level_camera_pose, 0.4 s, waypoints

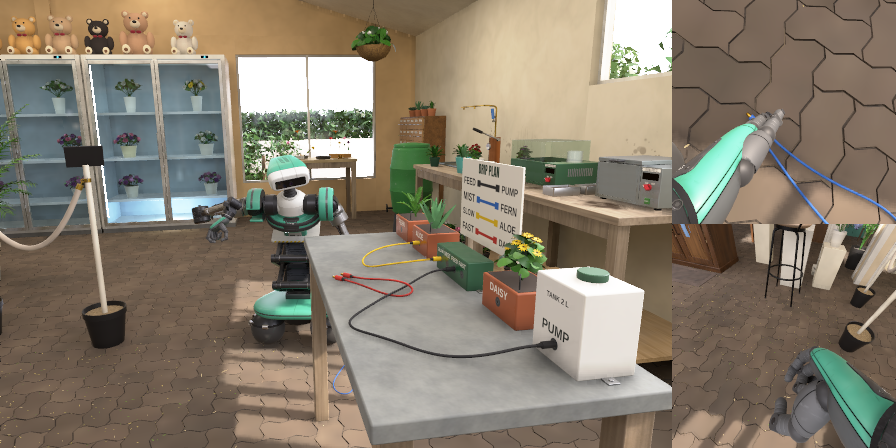R -601 572 2277, 18 88 -43, -98 18 -4, 13, tips 17 27 107, 17 67 108, 6 43 75, -10 40 66, -21 39 60. L 71 1222 2459, -11 67 -74, -51 -67 -54, 29, tips 55 -104 75, 26 -144 96, 4 -153 102, -32 -139 101, -41 -123 85. Base. Camera 1324, 0 21 98, 100 2 0
R350643819518588457402518496013t500500500i500500500m500500500r500500500l500500500 L518806865489567426449433446029t500500500i500500500m500500500r500500500l500500500 B500500500

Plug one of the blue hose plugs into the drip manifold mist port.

Rm499501500r500500501 L520805873489566426449432447030m500499500r514494496l501500500
